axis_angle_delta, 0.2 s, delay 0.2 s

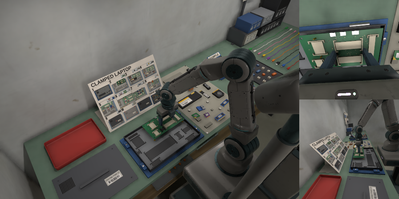R 417 137 60, 0 0 -100, 6 -100 0, 74. Base. Camera -131 597 986, 58 -37 -73, -56 -83 -2

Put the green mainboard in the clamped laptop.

position: 0.1 -0.3 -0.9; rotation: 0.89 -0.20 0.42 0.1; gripper: 6.4
base: 0.0 0.0 0.0
